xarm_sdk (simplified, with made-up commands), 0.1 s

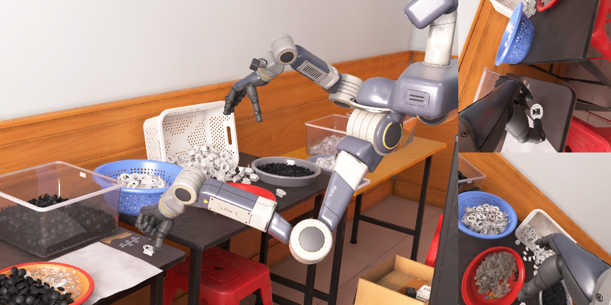R 577 25 279, 0 0 -100, 100 0 0, 96, tips 15 -12 123, 21 106 124, 4 106 125, -13 107 122, -28 104 102. L 514 479 19, 19 27 -94, -82 57 0, 26, tips 16 -18 107, 16 -75 107, 6 -43 74, -10 -40 66, -21 -39 59. Camera -501 1616 717, 55 -79 -28, -81 -59 7
right.set_servo_cartesian([577.4, 24.5, 279.4, -179.9, 0.1, 90.0])
right.set_gripper_position(850)
right.move_thumb(14.9, -12.0, 123.1)
right.move_index(21.1, 105.6, 124.2)
right.move_middle(3.9, 106.3, 125.3)
right.move_ring(-12.6, 106.7, 121.6)
right.move_little(-28.2, 104.4, 102.2)
left.set_servo_cartesian([514.0, 479.3, 19.1, -180.0, 19.5, -124.8])
left.set_gripper_position(231)
left.move_thumb(16.1, -18.3, 106.6)
left.move_index(16.3, -75.5, 107.4)
left.move_middle(6.4, -43.4, 73.9)
left.move_ring(-9.6, -40.3, 66.3)
left.move_little(-21.1, -39.1, 59.4)

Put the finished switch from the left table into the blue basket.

right.set_servo_cartesian([577.3, 24.4, 279.4, -179.9, 0.1, 90.0])
left.set_servo_cartesian([515.0, 479.9, 17.6, -180.0, 19.4, -126.8])
left.set_gripper_position(229)
left.move_thumb(15.7, -18.6, 106.4)
left.move_index(16.9, -75.2, 107.4)
left.move_middle(6.4, -43.5, 73.7)
left.move_ring(-9.7, -40.4, 66.3)
left.move_little(-21.1, -39.3, 59.5)
